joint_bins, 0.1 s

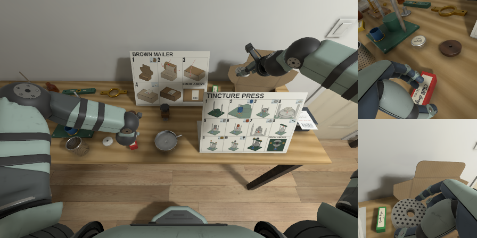R joints 122 46 61 91 51 17 10, 655 -269 305, 42 43 -80, 71 -71 -1, 36, tips 13 5 104, 13 71 105, 5 38 53, -8 36 47. L joints 105 27 47 115 70 34 84, 491 217 76, 39 -29 -87, -28 -94 19, 39, tips 13 -14 104, 20 -66 106, 5 -65 105, -8 -34 56. Torso joints 818. Base. Head 0 54. Camera 129 0 692, 58 0 -81, 0 -100 0

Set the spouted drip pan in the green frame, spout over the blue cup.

129 128 128 128 129 127 128 66 128 128 128 128 128 128 128 128 128 128 128 128 129 113 129 124 128 117 138 125 128 128 128 128 128 128 128 128 128 128 128 128 126 128 128 128 128 128
